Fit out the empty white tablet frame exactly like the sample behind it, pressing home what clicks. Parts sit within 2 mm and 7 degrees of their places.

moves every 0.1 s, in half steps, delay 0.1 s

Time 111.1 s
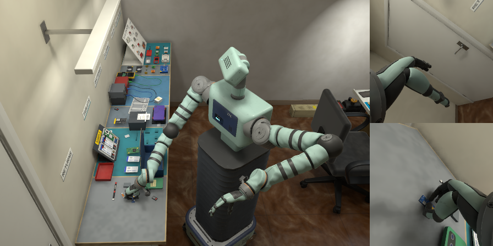C541 R427863500500600500400500493001t515528590i516546592m506537563e480795567 L535764416457582463577555532081t513510603i518411604m503411605e637709454

Rt500504500
Rt500504500
Rt500504500
Rt500504500
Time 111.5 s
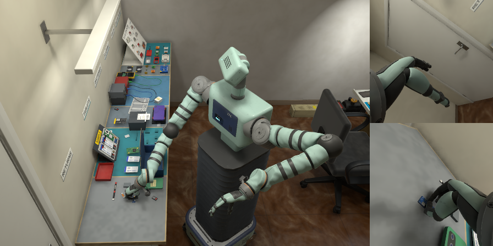C541 R427863500500600500400500493000t515532590i516543592m506537563e480795567 L535764416457582463577555532081t513510603i518411604m503411605e637709454

Rt500504500
Rt500501499i500497498
Rt501503498i501495497m500500498
Rt501504497i501494496m500500497
Ri501495497
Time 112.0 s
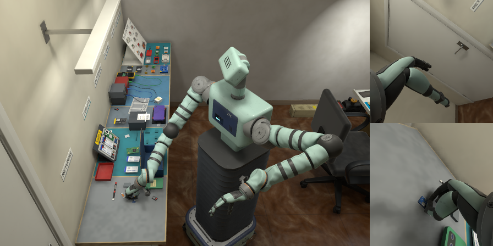C541 R427863500500600500400500493000t515534590i516542591m506537561e480795567 L535764416457582463577555532081t513510603i518411604m503411605e637709454

Rm500500497
R502494504
R502488504m500500497
R500484502
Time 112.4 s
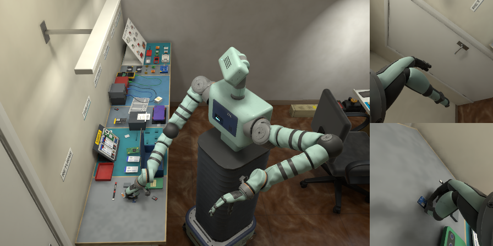C541 R427862500500600500400500493000t515534590i516542591m506537558e480795567 L535764416457582463577555532081t513510603i518411604m503411605e637709454

R500480502m500500497
R500478504
R500478504m500500498
R500478504m500500498
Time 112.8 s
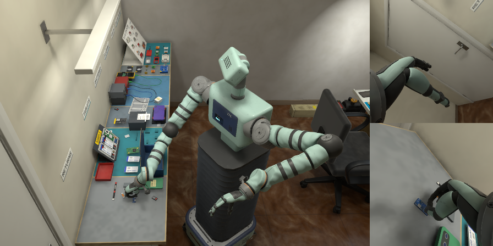C541 R427858500500600500400500493000t515534590i516542591m506537555e480796569 L535764416457582463577555532081t513510603i518411604m503411605e637709454

R502476502t500502499i500497499
R502480502i500498499m500501500e492496503
Rt500501499m500500502
hold
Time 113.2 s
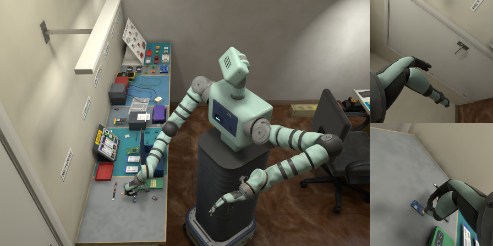C541 R427855500500600500400500493000t515533590i516542591m506537554e479796570 L535764416457582463577555532081t513510603i518411604m503411605e637709454

Rm500500502
Ri500499499
R502488500t500500499i500500499m499500502
R506474499498498502500t500494501i499507501m499499503
R513466495493494505500t499489501i498514501m500499504
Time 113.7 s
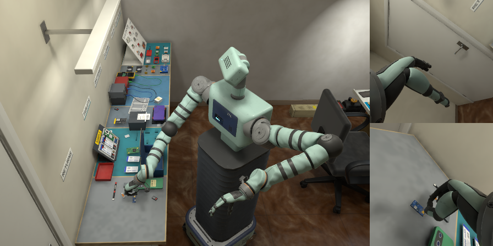C541 R427854500500600500400500493000t514533590i516543591m506537556e478795570 L535764416457582463577555532081t513510603i518411604m503411605e637709454

R521464490489488509500t500487501i498516500
R530466483487482513500t500491501m500500503
R536470477484480517500t500496500m500501503
R541472472484480517500i500501500
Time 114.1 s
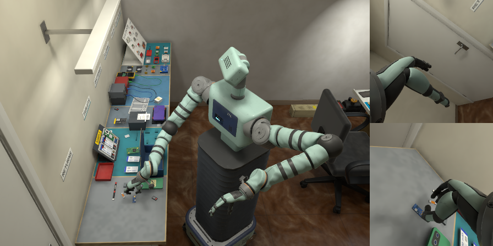C541 R432846496492599491402491482015t514520591i514559591m505536561e479800577 L535764416457582463577555532081t513510603i518411604m503411605e637709454

R543474470484480517500t500500499
R539472472484480517500e499506514
R535474475487484515500e497502508
R526480482491490509500
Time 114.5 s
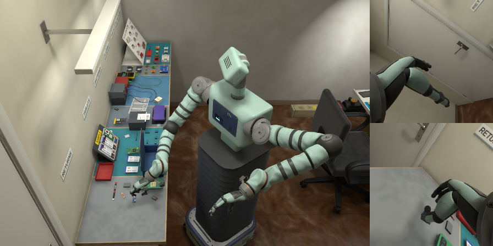C541 R441840489482596478408476470016t514520590i514559591m505537563e479801580 L535764416457582463577555532081t513510603i518411604m503411605e637709454

R513490493496494504500
hold
R500496502500500500500
hold
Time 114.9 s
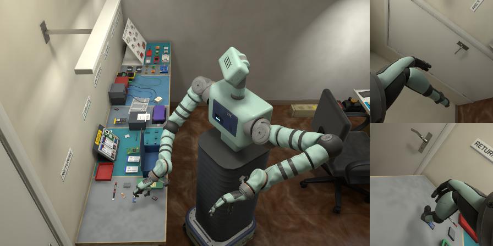C541 R443839487480595475410472467016t514520590i514559591m505537563e480802580 L535764416457582463577555532081t513510603i518411604m503411605e637709454

hold
B501502498
B503509491
B507519481
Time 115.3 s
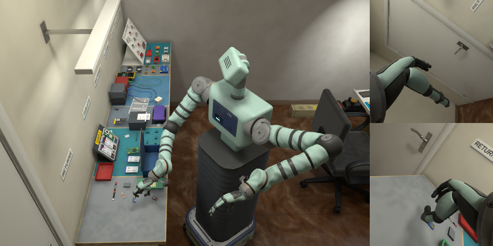C541 R443838487480595475410472468016t514520590i514559591m505537563e480802579 L534764416457582463577555532081t513510603i518411604m503411605e636709451

B510529471
B513537463
B517545455
B520551448
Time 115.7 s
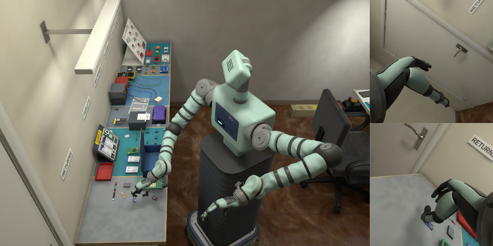C541 R440838486478595476407472475016t514520590i514559591m505537563e485801575 L526763408454582467580555525081t513510603i518411604m503411605e631709435

B522556443
B523559440
B524561438
B524561437
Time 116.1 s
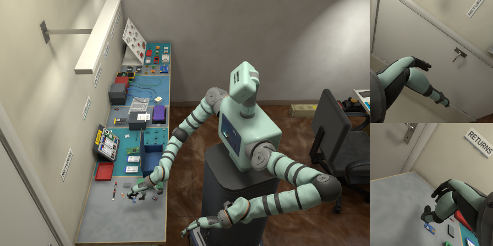C541 R435838481473595482404472494016t514520590i514559591m505537563e497802559 L503764388448582477583555510081t513510603i518411604m503411605e608709391

B524559439
B523557442
B521553446
B518547452
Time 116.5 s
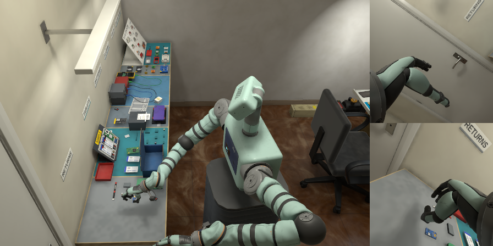C541 R428839479471595487405472512016t514520590i514559591m505537563e503802545 L478764374445582487583555494081t513510603i518411604m503411605e583709359

B515540460
B511531468
B508522477
B504513487
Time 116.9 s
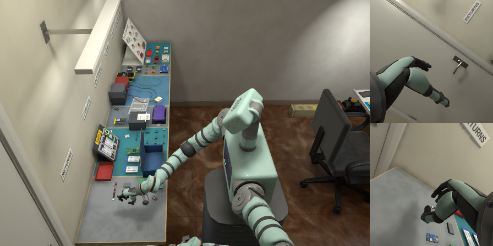C541 R423839478469595491407472523016t514520590i514559591m505537563e506802537 L460764368444583494582555485081t513510603i518411604m503411605e566709344

hold
hold
hold
hold
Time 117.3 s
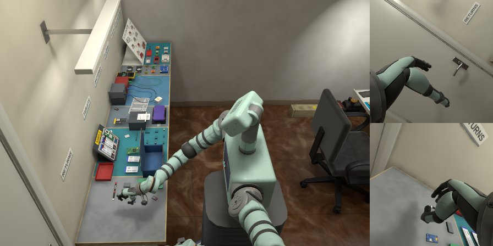C541 R424838479469595491407472524016t514520590i514559591m505537563e506802536 L459764369444582494582555483081t513510603i518411604m503411605e565709342

hold
R503510519506494494500
R508520544511486487500
R509526557514482483500
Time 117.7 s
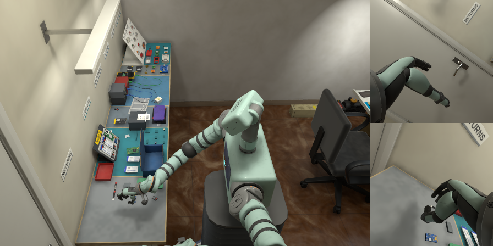C541 R424840481471595492406473522016t514520590i514559591m505537563e506801537 L459764368444582494582555483081t513510603i518411604m503411605e565709342

R509530561516480480500
R507530558518480479500
R504528548516482480500e483474528
R503528539514484481500
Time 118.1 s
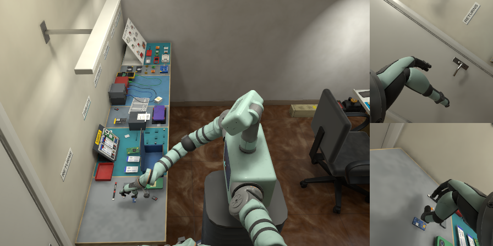C541 R426848495487599502401487503016t514520590i514559591m505537563e504797548 L459764369444582494582555483081t513510603i518411604m503411605e565709342

R503526530513486482500
R503520519507492487500
R504512511503496494500
R504508507
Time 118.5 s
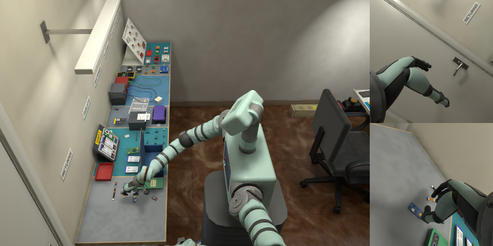C541 R426853500498600509400498494016t514520590i514559591m505537563e503795549 L459764368444582494582555483081t513510603i518411604m503411605e565709342

R503504505502498499500
hold
R501500502
hold
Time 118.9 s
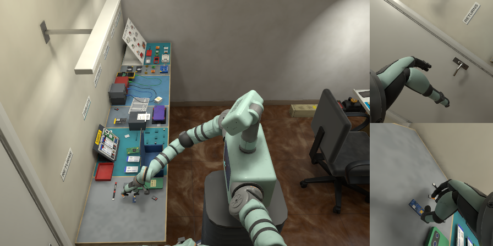C541 R427855501499599510400500493016t514520590i514559591m505537563e503795549 L459764369444582494582555483081t513510603i518411604m503411605e565709342

hold
hold
R513508499500502500500
R524518498500504500500
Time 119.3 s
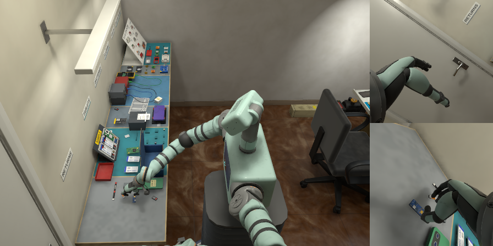C541 R428856501499599510400500493016t514520590i514559591m505537563e503795548 L459764368444582494582555483081t513510603i518411604m503411605e565709342

R520522498
R508520498
R502516499
R500514500
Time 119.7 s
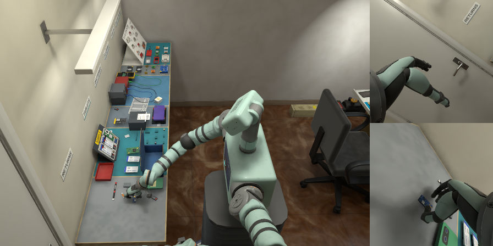C541 R430861500500599510400500494016t514520590i514559591m505537563e505797547 L459764368444582494582555483081t513510603i518411604m503411605e565709342

R501508502
R501504502
hold
hold
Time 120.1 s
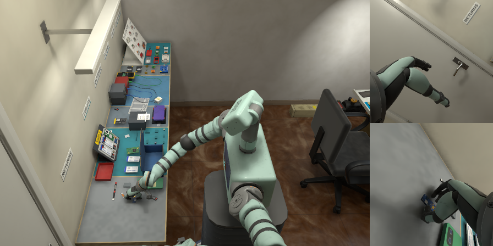C541 R430863500500599510400500494016t514520590i514559591m505537563e505798546 L459764368444582494582555483081t513510603i518411604m503411605e565709342

hold
Rt500505500i500495500
hold
Ri501495500
Ri501495500
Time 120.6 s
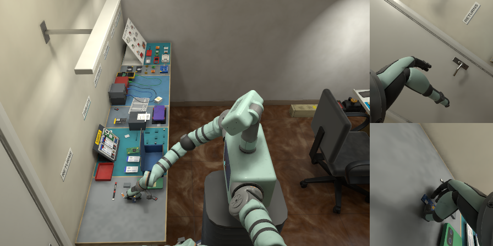C541 R430863500500599510400500494010t514524590i514555592m506537563e505798546 L459764368444582494582555483081t513510603i518411604m503411605e565709342

Ri501495500
Rt500502500i500495500
Rt500503500i500495500
Rt500499500i500499500
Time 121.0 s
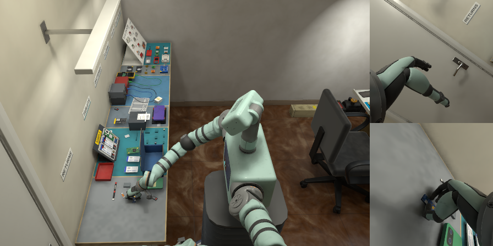C541 R430863500500599510400500494005t514526590i515549592m506537563e505798546 L459764368444582494582555483081t513510603i518411604m503411605e565709342

Rt501501499i501498498m500500498
Rt501504498i501495497m500500497
R503494501
R504488503m500500497
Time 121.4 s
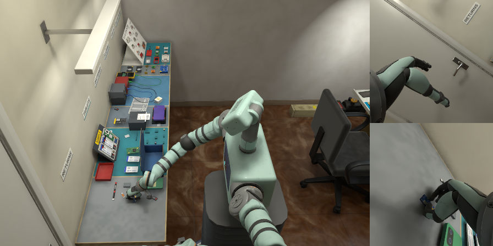C541 R430863500500599510400500494000t515529589i516545590m506537560e505798546 L459764368444582494582555483081t513510603i518411604m503411605e565709342

R502484504t500500502i500501502m500500502
R501482502t500502502i500498502
R501478502t500503502
R501484502t500505500
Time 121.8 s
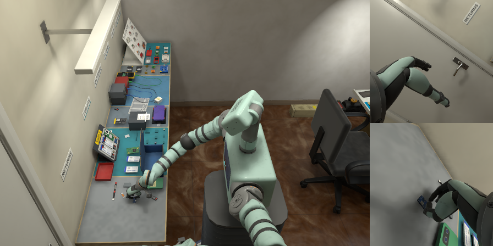C541 R430860500500599510400500494000t515530590i516544591m506537561e505797547 L459764368444582494582555483081t513510603i518411604m503411605e565709342

Rt500505500
Rt500505500
R502488504t500502500i500501500
R502474504498500501500t499495500i499507500
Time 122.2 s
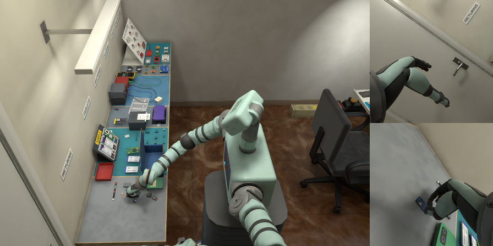C541 R430858500500599510400500494000t515534591i516544592m506537562e505797548 L459764368444582494582555483081t513510603i518411604m503411605e565709342

R503468505496500500500t499488500i498513499
R504472507491500500500t499486500i498513500
R505482509488500500500t500490500i499509500
R508492510490500499500t500495499
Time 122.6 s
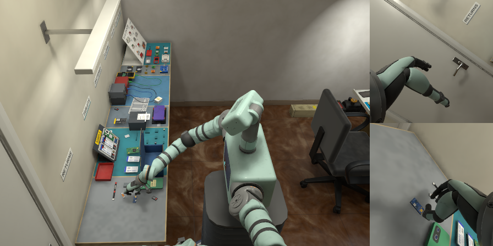C541 R430853501499600505400500494013t514522591i514557592m506537562e506796552 L459764368444582494582555483081t513510603i518411604m503411605e565709342

R507502508492500498500
R502508504496500500500
R501508502498500501500
R501506502498500501500
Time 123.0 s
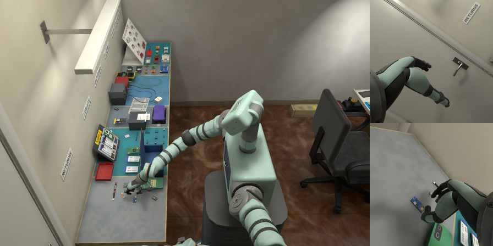C541 R431854502500600501400500494015t514520590i514559592m506537562e507797553 L459764369444582494582555483081t513510603i518411604m503411605e565709342

hold
R503500501
hold
hold
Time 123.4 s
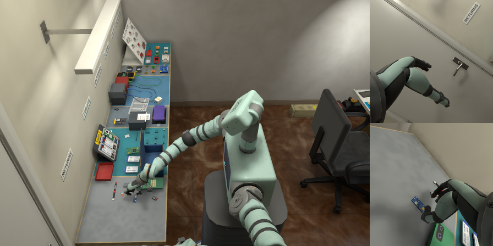C541 R431855501500600500400500494015t514520590i514559592m506537562e507797553 L459764368444582494582555483081t513510603i518411604m503411605e565709342

R503500501500502500500
R504508498499514498500
R507518496499522498500
R506522494500516500500
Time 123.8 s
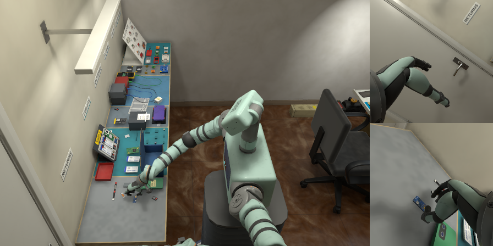C541 R431857501501600500400501504015t514520590i514559592m506537562e508799550 L459764369444582494582555483081t513510603i518411604m503411605e565709342

R503520496
R502516499
R501514502
R501508502
